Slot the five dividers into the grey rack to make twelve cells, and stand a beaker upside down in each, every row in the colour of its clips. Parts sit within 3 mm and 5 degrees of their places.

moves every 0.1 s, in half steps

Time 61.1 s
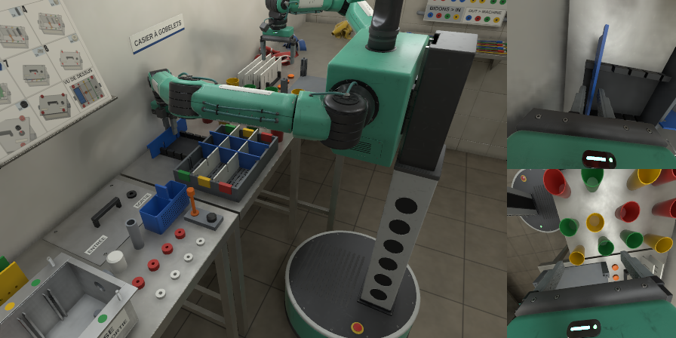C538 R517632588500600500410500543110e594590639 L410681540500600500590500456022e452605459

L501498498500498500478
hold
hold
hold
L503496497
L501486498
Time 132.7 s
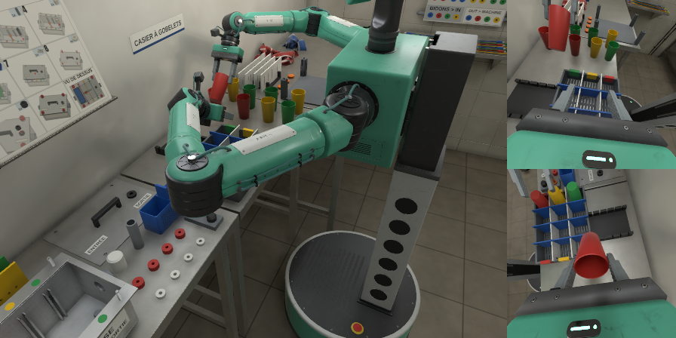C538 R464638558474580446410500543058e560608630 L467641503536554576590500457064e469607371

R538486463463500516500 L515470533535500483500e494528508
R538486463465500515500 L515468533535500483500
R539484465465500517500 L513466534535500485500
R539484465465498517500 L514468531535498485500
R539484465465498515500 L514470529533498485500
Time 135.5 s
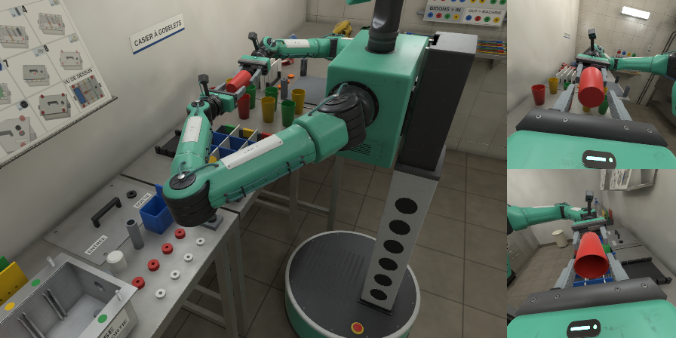C538 R483630540458521412410500543058e584637635 L477629528543501590590501457064e461626385

hold
hold
L502498500500500500476
hold
hold
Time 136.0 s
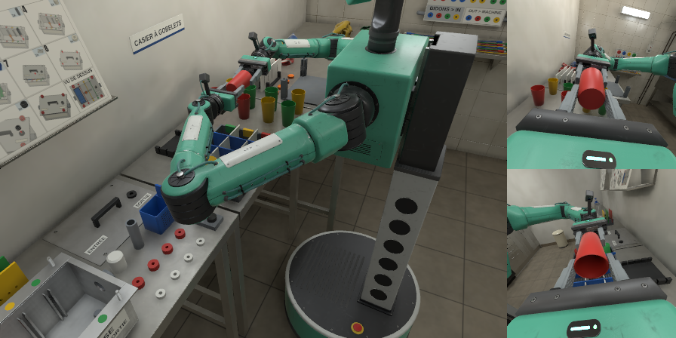C538 R483630540457521412410500544058e584637635 L477629528543501590590501457049e461626386

hold
R502498500500498500516
hold
hold
hold
L501498498
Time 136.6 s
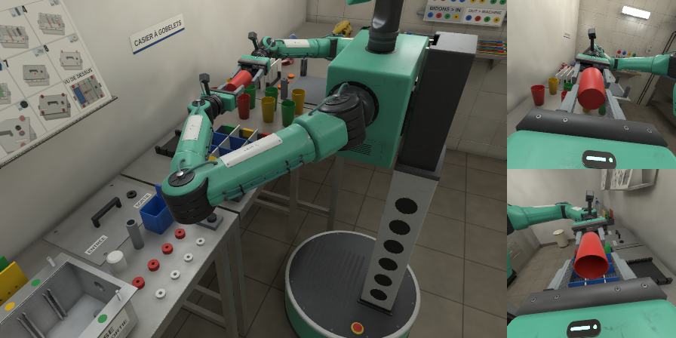C538 R483630540458521412410500543074e584637635 L477629528543501590590501457049e460626386

R509496510 L497498488
R516496523502500500500 L492498475498500500500
R525500533509500496500 L490502461491500504500
R534508537518500491500 L492506453484500508500
R537518530528500489500 L499508457476500512500
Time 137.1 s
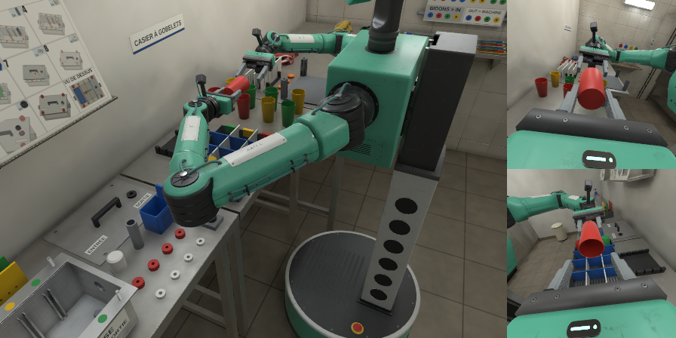C538 R488631546459528413410500543074e590634638 L475630521543508590590501457049e464621379

R536528520533500485500 L508512467469500514500
R535532514535500483500 L510514473465500517500
R535532514537500482500 L507516471465500517500
R535530516537500484500 L509514469465500517500
R537530515537500484500e495456503 L510514468465500515500
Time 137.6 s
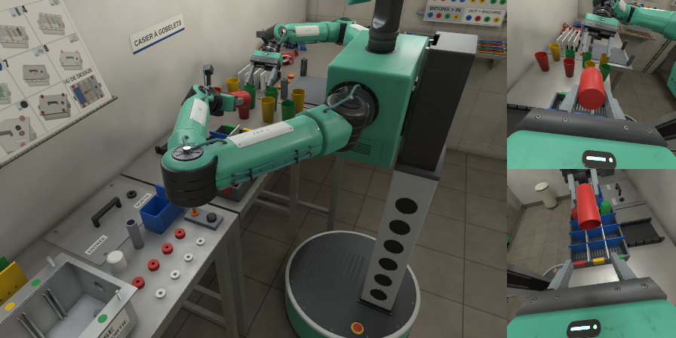C538 R498640551466562430410500543074e593621640 L477634512538543582591501457049e466604375

R537530515535500483500 L510514468465502515500e505438503
R536528518535500483500 L509512469465502517500
R537528517537498482500 L509512469465500517500
R537530517537498482500 L510514466465500517500
R537528517537500482500 L508512467467500517500
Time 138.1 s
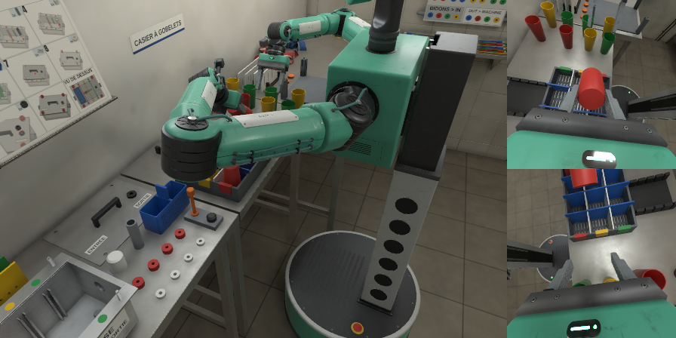C538 R507648556478586454410500543074e590612640 L478638503529572563590501457049e468589376

R538526519537500484500 L508510467467500515500
R538524519535500485500 L508510465465500515500
R536526520535500483500 L508510465465502517500
R538526519537500482500 L508508465465502517500e500450531
R537524517537498482500 L508508465465500517500e501448535
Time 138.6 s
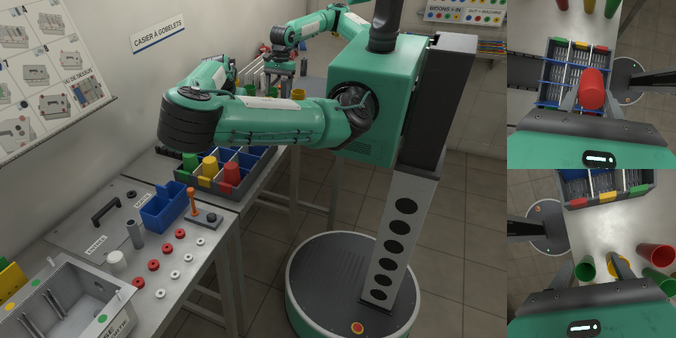C538 R516655561491598482410500543074e583606639 L480641495519590540590500457049e468578381

R538522519535500483500 L508508465467500517500e501450537
R538522519535500483500 L508508465467500515500
R536520518533500485500 L508506465465500515500
R531516515529500486500 L508510465467500515500
R521510511520500491500 L507526471472502513500
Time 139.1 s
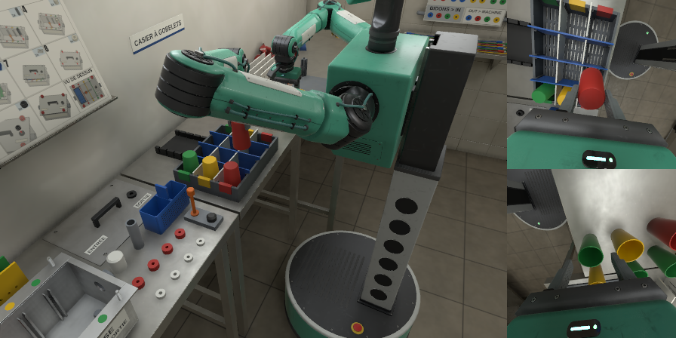C538 R525661566507599515410500543074e573602635 L481644485503600507590500457049e469566391

R514506507513498495500 L505544478480500509500
L503544489489500505500
R504500499502500500500 L503532495
L503514497
hold
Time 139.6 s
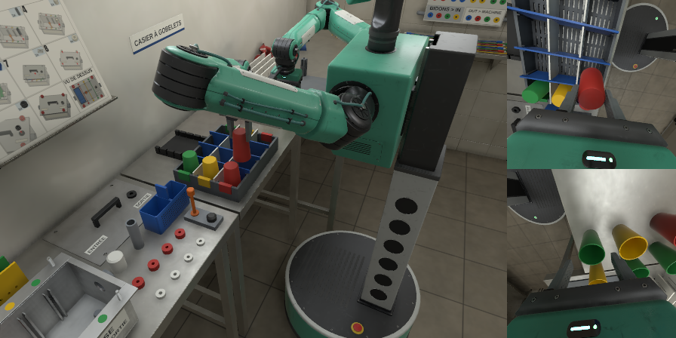C538 R526662567508598519410499543074e571601634 L482653483500600500590500457049e466566398

L502498500e496508501
hold
hold
hold
hold
R503510503 L504506501
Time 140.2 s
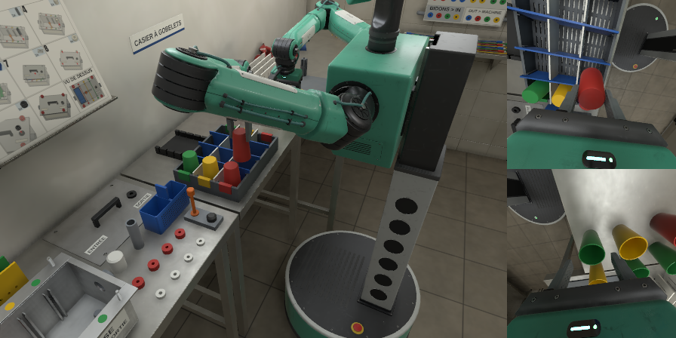C538 R526662567508598518410500543074e571601634 L482653483500600500590500457049e466566397

R504524507 L505518503500500502500
R504540509 L502536501e483524513
R505546511 L502550500e473548509
R506542509 L502558500e472550511
R505530505 L502558500e477536516
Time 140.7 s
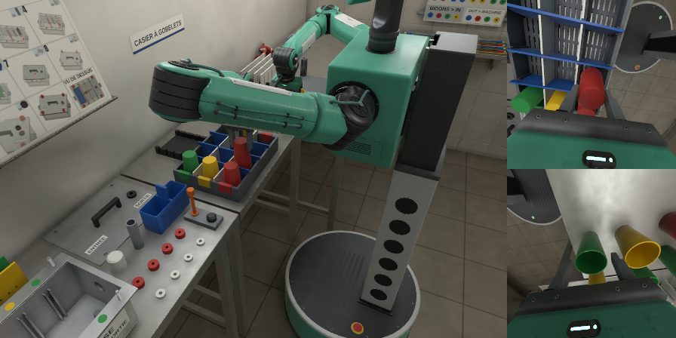C538 R527672569508598518410500543074e573607636 L482664484500600500590500457049e461574400

R504516501 L502546500e483528515
L502534500e485532506
R502498500 L502524500e487532499
L501516498e491530498
hold
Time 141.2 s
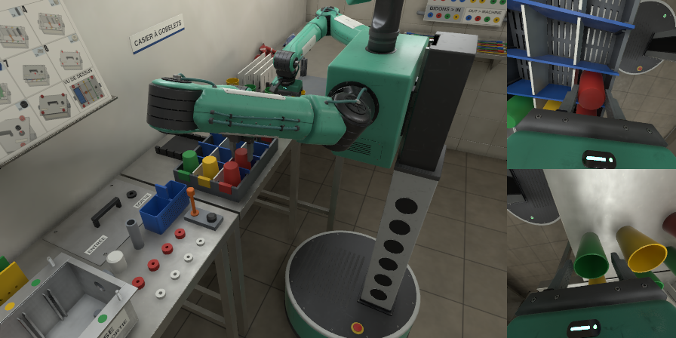C538 R527674569508598518410500543074e573608636 L482673484499600500590500457049e457582402

hold
hold
R502498500500500500477 L502498500500500500515
hold
hold
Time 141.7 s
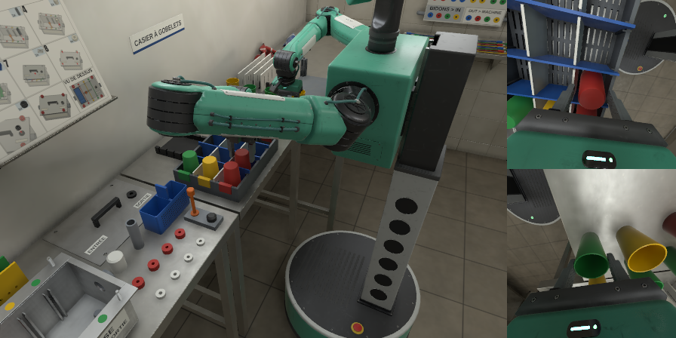C538 R527674569508598518410500543059e573608636 L482673484499600500590501457064e457582402

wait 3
R501492498502500500490 L502492500
R501480498e496482499 L502480500
R502458500 L502460500502500500500
R502430500 L502436501504500499500
R502408500498502500500 L501434510511500495500
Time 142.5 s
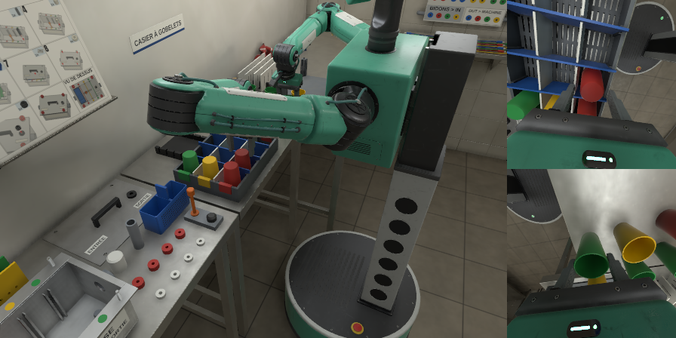C538 R527665569509598519410499543059e574603635 L482665484500600501590501457064e459579398

R500396498 L499450521524500488500
R490404492491500504500 L495468528531500484500
R477424481480498509500e519472501 L493474529533500483500
R469450477472500513500 L493476531533500485500
R467474475467500515500 L495476530535500485500
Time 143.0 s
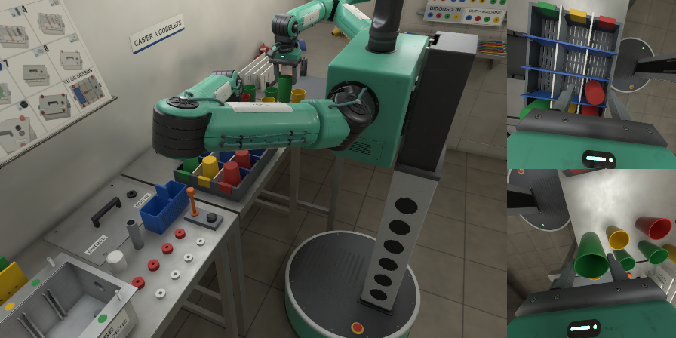C538 R523644566502600506410500543059e578594636 L480655491513595527590501457064e463586385

R464490474465500515500 L495474530535500483500e515532461
R464494472465500517500 L495474530535500483500
R464492472465502517500 L495472530535500483500
R464490472465500517500 L495472530535498483500
R464490472465500517500 L495472528533498485500
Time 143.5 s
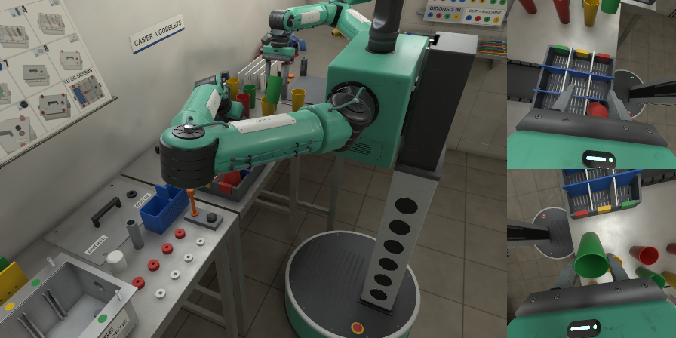C538 R514642560489597477410500543059e584602638 L478649498525581553590500457064e467595376

R464488472465500517500e518528508 L495472528533500485500
R464488474465500517500 L493472529535500483500
R464486474465500517500 L493470529535500483500
R464486472465500517500 L492470527535500483500
R464486472465500517500 L494470526535500485500
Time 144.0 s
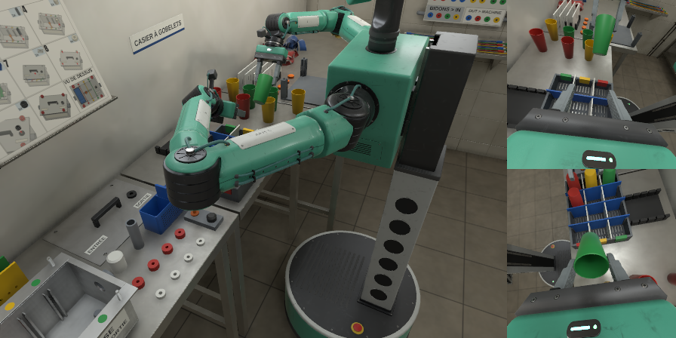C538 R502638552474580446410500543059e587611640 L476641506537553576590500457064e468604372

R466486474465502515500 L494470526535500485500
R467486475465502515500 L494468524535500483500
R467484475465500517500 L494468524533500483500
R465484476465500517500 L492468525533498483500
R465484476465500517500 L493470522533500485500e493548514
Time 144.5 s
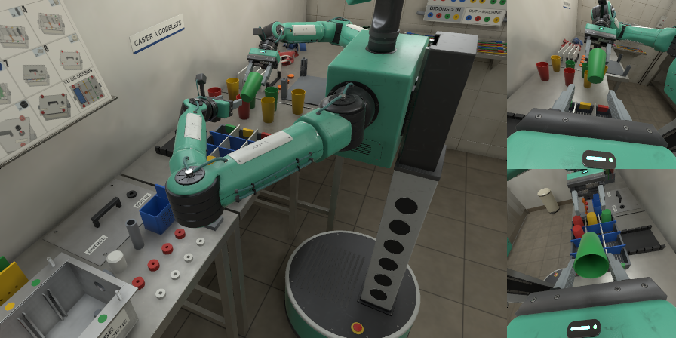C538 R493635546464554424410500543059e587623639 L474633513542521588590500457064e467616373

R467482475465500517500 L495472520531500486500e494548516
R470482479467500517500 L496476516524500490500e495542514
R473484482469500514500 L496484509516500492500e496526509
R480488485474500511500 L501490504509500496500e498516507
R487492489484500508500 L502496501
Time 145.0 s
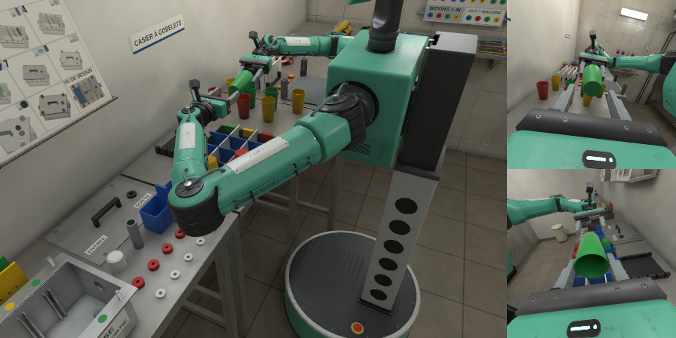C538 R484631540459525412410501543059e585637636 L472629517543500590590500457064e466625376

R494494493491502506500
hold
R502498500500500500500
hold
L502498500
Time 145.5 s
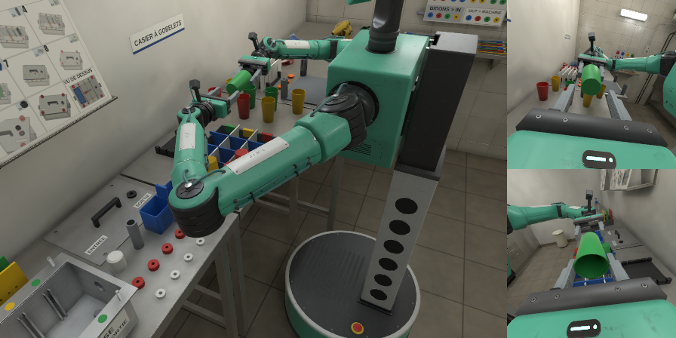C538 R483630540458521412410500543059e584639635 L472628517543500590590500457064e466625376

L505500505
L512500515
L520502530500498500500
L526502543
L524500545
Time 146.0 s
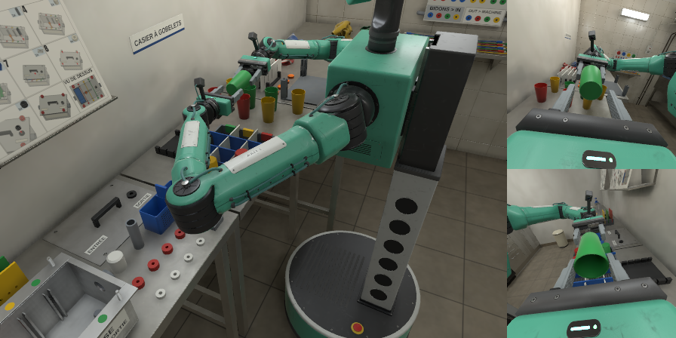C538 R483630540458521412410500543059e584639635 L475629523543500591591500457064e464627381

L520498536
L514498521
L508498508
hold
hold
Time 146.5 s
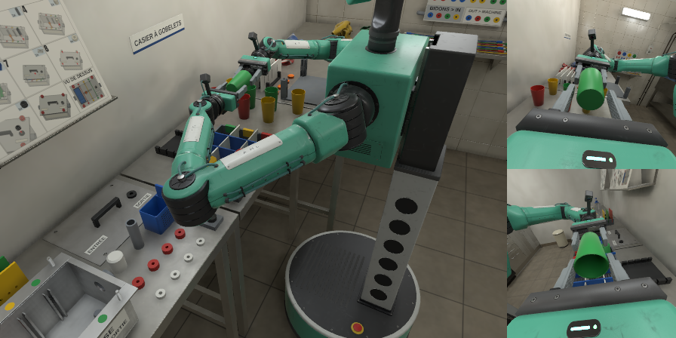C538 R483630540458521412410500543059e584639635 L478629528542500591591500458064e461628386

L502500500500500500476
hold
hold
hold
R502498500500500500515
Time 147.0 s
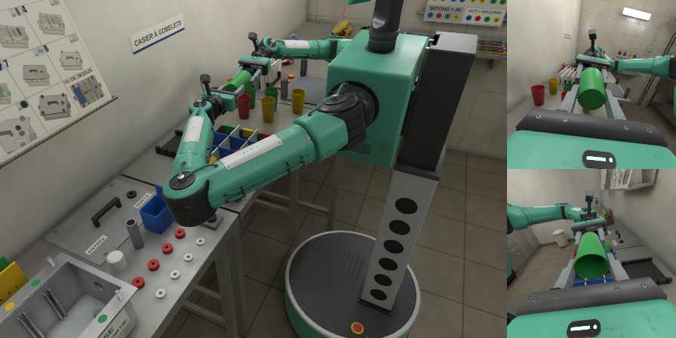C538 R483630540458521412410500543059e584639635 L478629528542500591591500458049e461628386

hold
L501498498
hold
R504498501 L500498498
R509496510 L497498488
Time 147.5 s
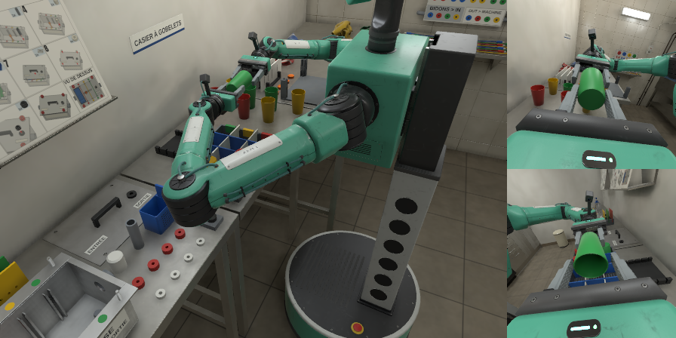C538 R483630540458521412410500543074e584639635 L477629528543500590590500457049e461628386

R514494523502500500500 L492498477499500502500
R519500534509500496500 L483502465493500504500
R525508541518500491500e527462516 L477506460484500508500
R524520535528500487500e519450516 L476510469474500513500e502432483
R519528526533500485500e503450512 L479512481469502514500
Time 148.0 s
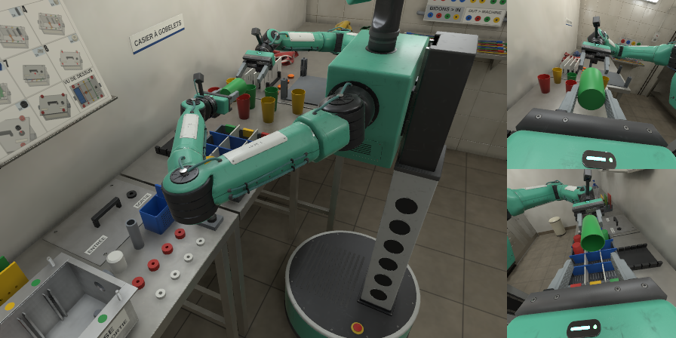C538 R488633549460537416410500543074e590632638 L472631520542516589591501457049e463619379

R516532523535500485500e494452508 L480514485465500517500
R517532525537500482500 L480516485465500517500
R519530524537500482500 L480512485465500517500
R521530524537500482500 L480512485465500517500
R519530524535500483500 L479512483465500517500
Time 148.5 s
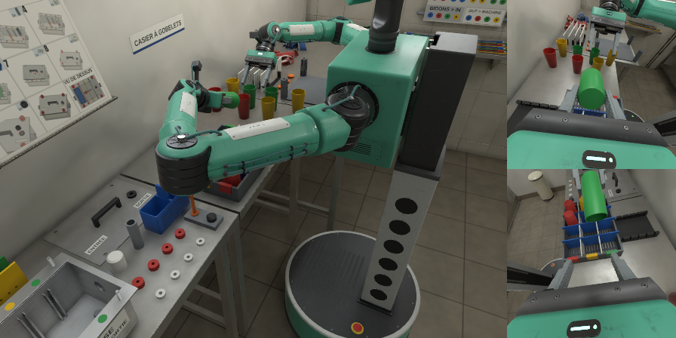C538 R493642556468568434410500543074e589620639 L466635516537549579590501457049e463601381

R519528526535498485500 L479514483465500517500
R519528526537498484500 L479514483465500517500e495444528
R521528526537500482500 L481512482465500517500e495444530
R521528526537500482500 L480510480467500517500e496450532
R519526526535500483500 L479510481467500515500e495452536
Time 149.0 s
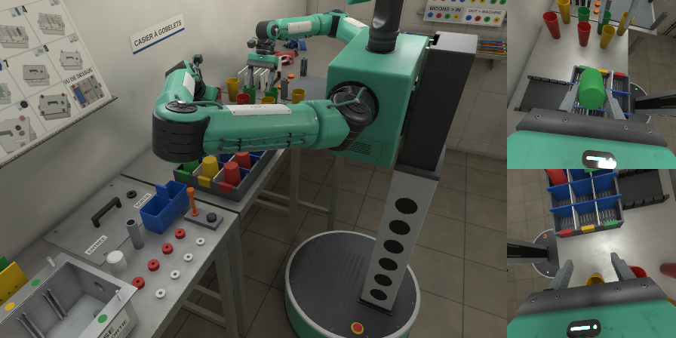C538 R497650563481590460410500543074e583612639 L460639511527576559590501457049e462587387

R519524526535500485500 L479510481465502515500
R520524528537500484500 L478510479465502517500
R520526528537500482500 L478508479465500517500
R519524526537500482500 L478508479465500517500
R522522528535498483500 L478508479467500517500
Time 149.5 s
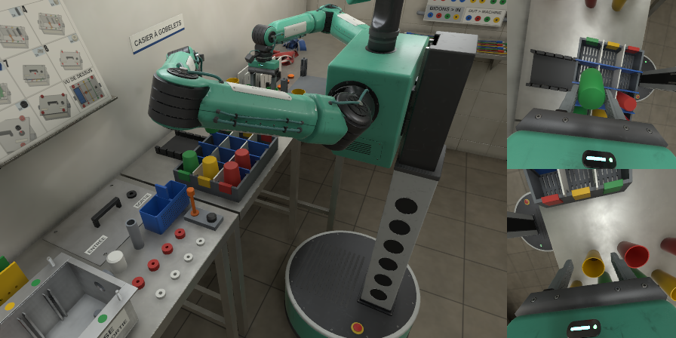C538 R502657570496600492410500543074e575606636 L453642506515594531590500457049e461575397

R522520528535498485500 L478508479467500517500e501458551
R519520526533500485500 L478506479465500517500e502456557
R516516523529500486500 L478508479465500517500e500464558
R512512515522500490500 L483526484472500513500e494484549
R508506508513500495500 L488544486480500509500e485510537
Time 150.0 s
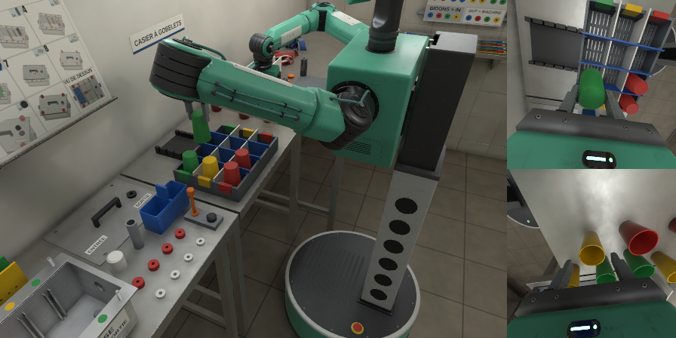C538 R506662576508598517410500543074e567603633 L447647501501600503590500457049e462566410

R505502503505500497500 L494544491e480532520
L499530496e486530508
L501514498500500500500e493516504
L504504499
hold
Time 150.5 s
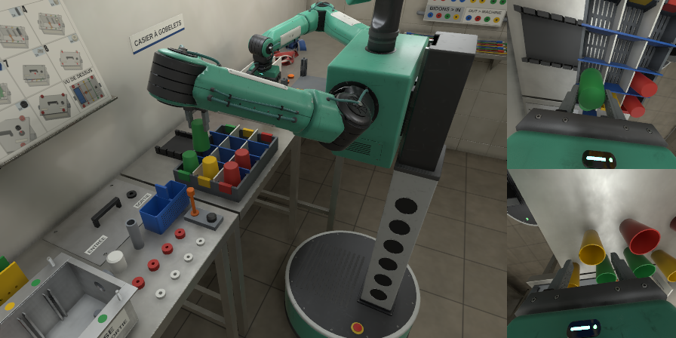C538 R506662576509598518410500543074e566603632 L446653500500600500590500457049e459571412

hold
R503510503 L504506499
R504522507 L506516499502500500500
R507538511500500502500 L506534500
R507548511e507516504 L504548499502500500500
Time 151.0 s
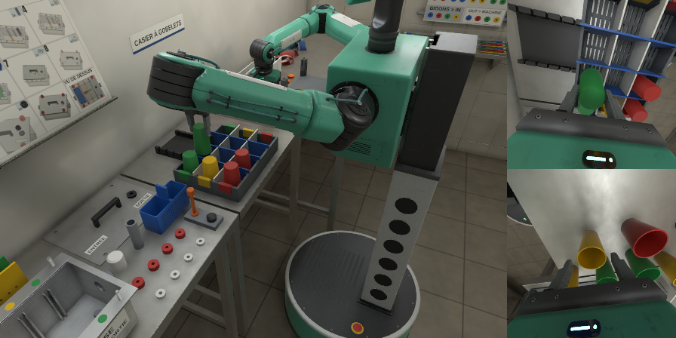C538 R507667578509598519410500543074e567605633 L447657500500600501590500457049e458573412

R506542509e505514503 L502556500
R506528507 L502556500
R505514503 L502548500
L502538500
R501500498 L501524498e488530503
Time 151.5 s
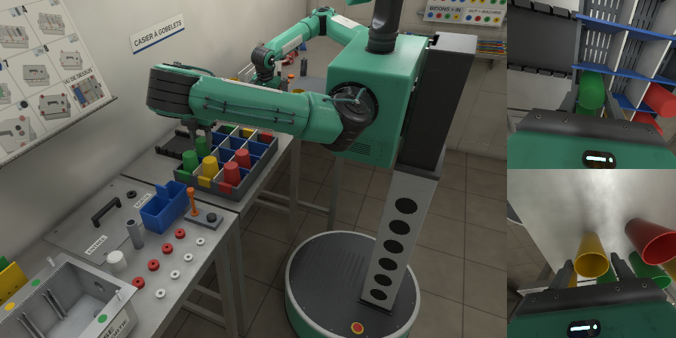C538 R507674580508598519410500543074e568608634 L447672500501600501590500457049e455579414

L501516498e489532497
Le493520498
L502500500
hold
hold
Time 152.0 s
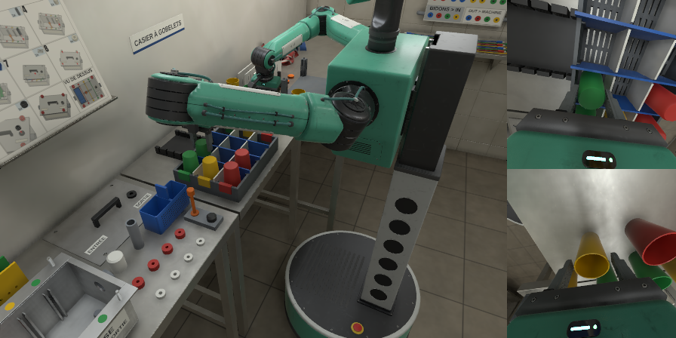C538 R507674579508598519410500543074e568607634 L447673500500600501590500457049e454583414

R502498500500500500478 L502500500500500500515
hold
hold
hold
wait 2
R502496500502500500490 L502496500
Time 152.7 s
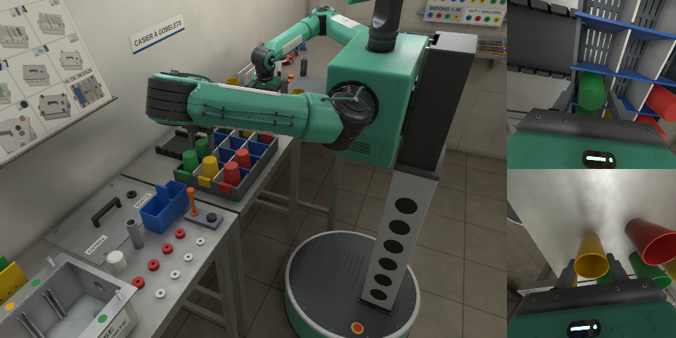C538 R507674579508598519410500543059e568607634 L447673500500600501590500457064e454583414

R502484500 L502486500
R500470498 L502472500
R501444498 L504446499504500499500
R502418500 L506430500508500498500
R501398498498502500500 L514438505516500492500
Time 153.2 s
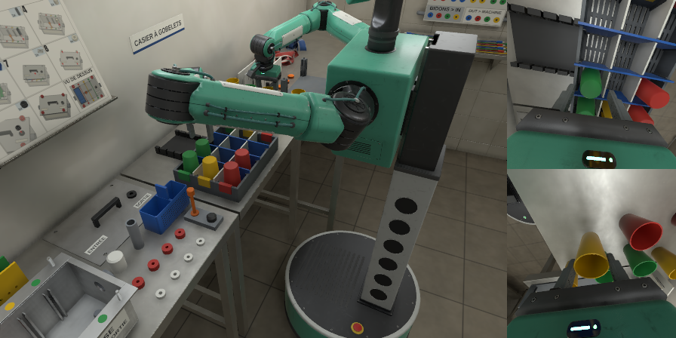C538 R507663580509598519410499543059e569602633 L447663500501600504590501457064e456580410

R499396494494502501500 L520458513528500487500
R492414484486500508500 L522472515533500483500e508522450
R485438473476500512500 L522476515533500483500
R483464467469500514500 L525474518533500483500
R483484465467500515500 L525476518533500483500
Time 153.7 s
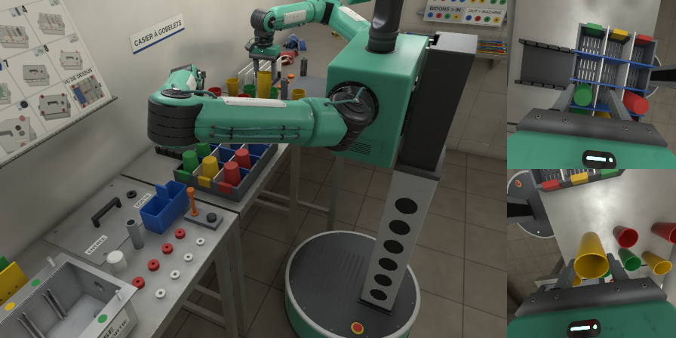C538 R504643573500600500410500543059e573597634 L453654505516593534590500457064e458586397

R481492466465500517500 L525474516535500485500
R480492464465500517500e524526512 L525472516535500485500
R480490464465500517500e521522509 L524472514533500483500
R480490464465500517500 L522472515533500483500
R481490466465500515500 L522472515535500483500
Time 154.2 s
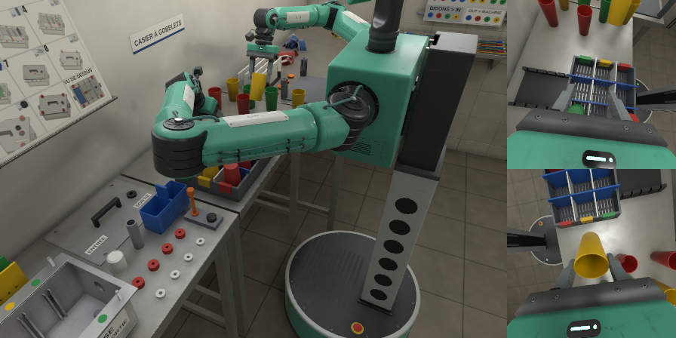C538 R499641565486595471410500543059e578604637 L459648509528577558590500457064e461595386

R481488466465500515500 L522472515535500483500
R481486466465500517500 L524470514535500483500
R482486463465500517500 L524470514533500485500
R483486465465500517500 L522470513533500483500
R483486465465500517500 L522470513535500483500
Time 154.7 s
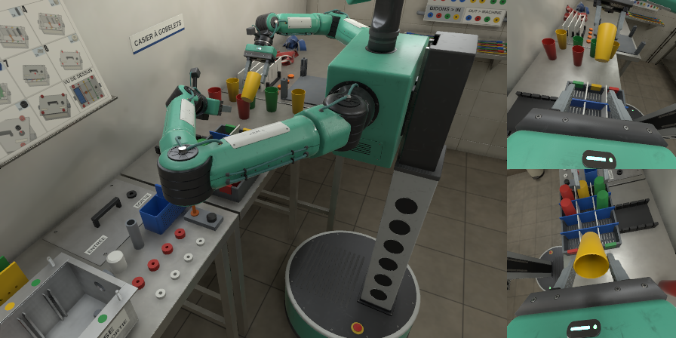C538 R492637555471575441410500543059e583613639 L465640513538547579590500457064e463606379

R481486468465500517500 L521468511535500483500e507540486
R483484467465500517500 L521468511535500483500
R483484467465500515500 L521468511533500485500
R483484467465500515500 L521470509533500485500
R481484468465500517500e500546494 L520470507531500484500
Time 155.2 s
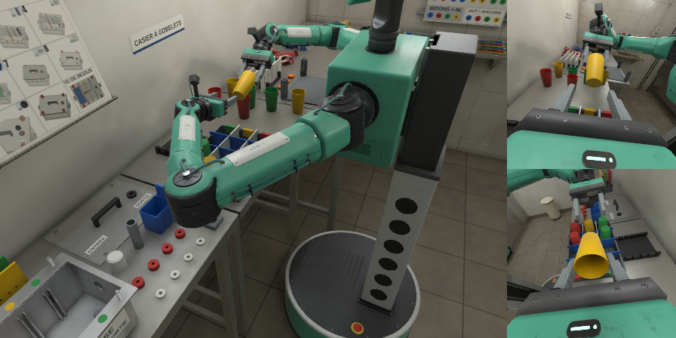C538 R487634546462548421410500543059e585625638 L470632516543515589590500456064e465618376

R484484469465500517500 L516474506528498487500
R486484471467500515500 L514480505520500491500
R488486476472500513500 L509488502513500495500
R492488484480502509500
R495492489487502505500
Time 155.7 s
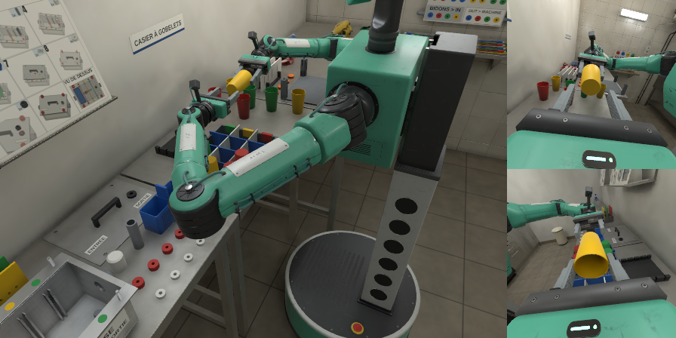C538 R483631540458523412410500543059e584638635 L472629517543500590590500457064e467626376

R500496494495500503500
hold
hold
L507500513
L513502526502500500500
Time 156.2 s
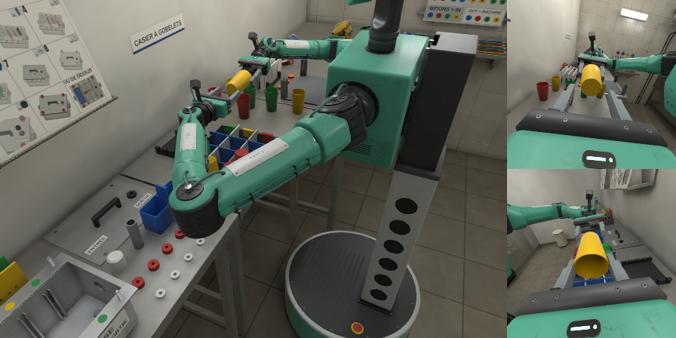C538 R483630540458521412410500543059e584639635 L472629518543500590590501457064e466626377

L520502538
R502498501498500500500 L524500545
L523498542
L518498530
L510498514
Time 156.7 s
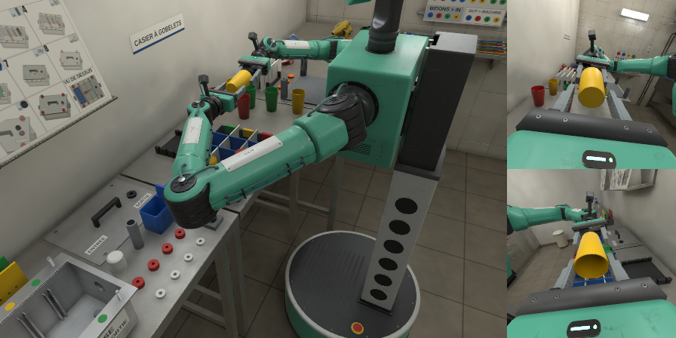C538 R483630540458521412410500543059e584640635 L477629528543499590590501457064e461629385

L505498503
hold
L502498500500502500476
L502498500
L502498500500500500500
hold
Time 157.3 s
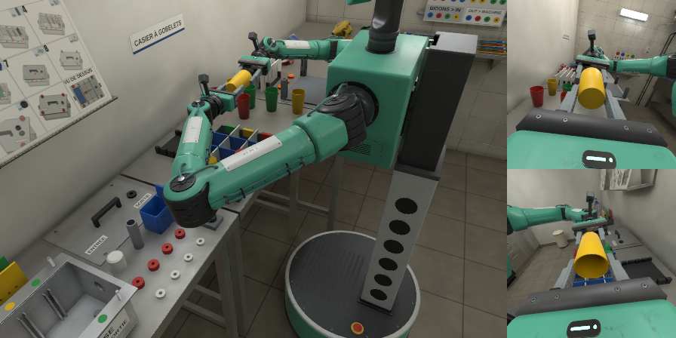C538 R483630540458521412410500543059e584640635 L477629529544499590590500456049e461629386

R501498498500500500515
hold
hold
hold
R504498501 L501498498
R509496510 L497498488e502492493
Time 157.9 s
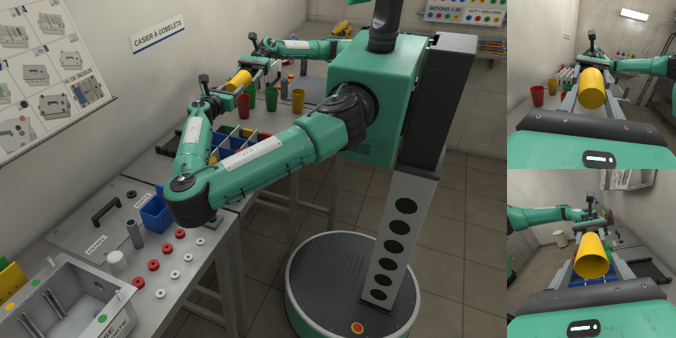C538 R483630540458521412410500543074e584640635 L477629528544499590590500456049e461629386

R512496524502500500500 L492500475498500500500
R514500538511500495500 L487502464491500504500
R513508544518500491500 L485506458484500508500
R507518542528500489500 L489510464474500513500
R498528533533500485500 L495514472469500516500
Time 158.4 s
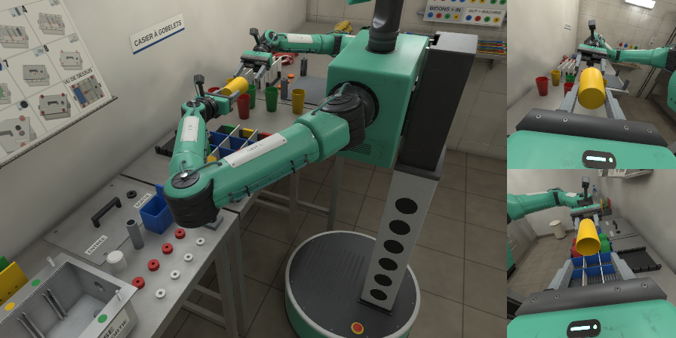C538 R486631548459531414410500543074e589633637 L474630521543509590590500457049e464620379

R494530533535500483500 L494514477465500517500
R494532533537500482500 L494514477465500517500
R496530532537500484500 L494514477465500517500
R497530530537500484500 L496514476465500517500
R498530532537500482500 L496512476465502517500e499438511
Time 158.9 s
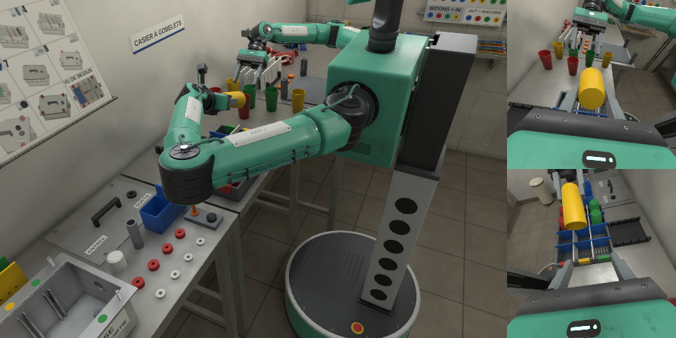C538 R484641558467565432410500543074e583622638 L471635514538546580590501457049e464603378

R496530534535500483500 L496512476465502515500
R496528534535500483500 L494512475465500515500
R496528534537500482500 L494512475465500517500
R496526534537500484500e460462488 L495510474465500517500
R496526534535500485500 L495510472465500517500
